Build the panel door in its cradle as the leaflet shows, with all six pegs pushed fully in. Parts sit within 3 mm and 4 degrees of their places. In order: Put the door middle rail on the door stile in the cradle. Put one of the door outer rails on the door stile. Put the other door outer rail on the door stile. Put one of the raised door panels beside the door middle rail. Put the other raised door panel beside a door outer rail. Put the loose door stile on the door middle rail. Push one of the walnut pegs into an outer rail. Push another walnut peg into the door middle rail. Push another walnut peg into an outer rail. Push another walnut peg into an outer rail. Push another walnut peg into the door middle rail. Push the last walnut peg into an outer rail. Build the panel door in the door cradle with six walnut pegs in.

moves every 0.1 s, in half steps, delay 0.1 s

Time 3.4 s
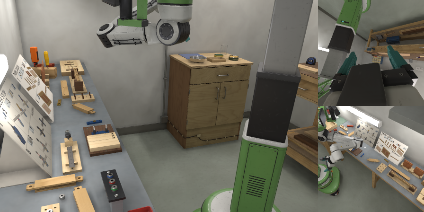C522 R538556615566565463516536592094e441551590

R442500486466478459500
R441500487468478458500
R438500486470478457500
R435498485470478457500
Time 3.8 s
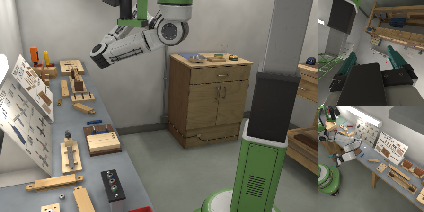C522 R524556612590527465516554582094e436577564

R434498483470478457500
R432498484472478456500
R430500483475476454500
R426498481478474455500
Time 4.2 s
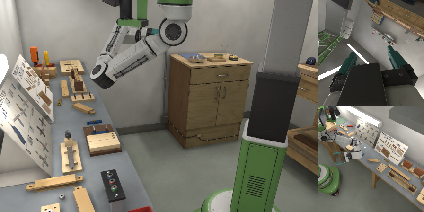C522 R509555609597490479522565573094e443595543

R422498478480474454500
R420496478480474454500
R417496477480474454500
R417494477481474456460
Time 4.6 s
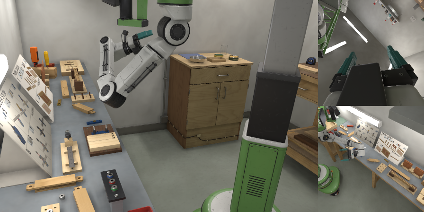C522 R492555604590457503530567568094e457608524

R414494476482472455460
R413492474484472454460
R412492472484472454500
R411494471484472454467
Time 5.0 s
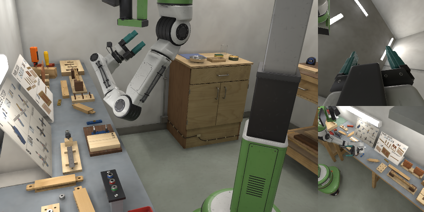C522 R474554599568432527538564567076e474616512

R411496466486470453500
R410498464486470453500
R409502463486472453500
R410506460486472453500
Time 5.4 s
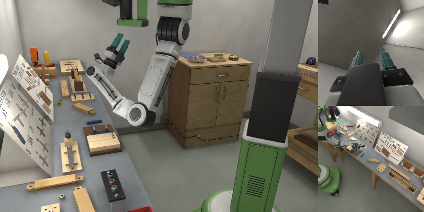C522 R454553592533418547545557569052e488618501

R410510455486472453500
R412514450488470452500
R414518446489470451500
R418522440489470451500
